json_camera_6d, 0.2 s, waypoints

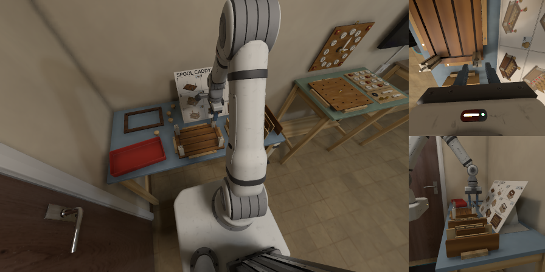R 54 -115 840, 1 56 83, -25 -80 54, 40. Base. Camera 738, 0 -56 -83
{"arm": {"position": [0.054, -0.115, 0.840], "rotation": [-0.967, 0.215, -0.137, -0.255, -0.800, 0.543], "gripper": 0.040}, "base": [0.000, 0.000, 0.000]}

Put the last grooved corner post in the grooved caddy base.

{"arm": {"position": [0.064, -0.121, 0.829], "rotation": [-0.983, 0.157, -0.098, -0.185, -0.813, 0.552], "gripper": 0.018}, "base": [0.000, 0.000, 0.000]}
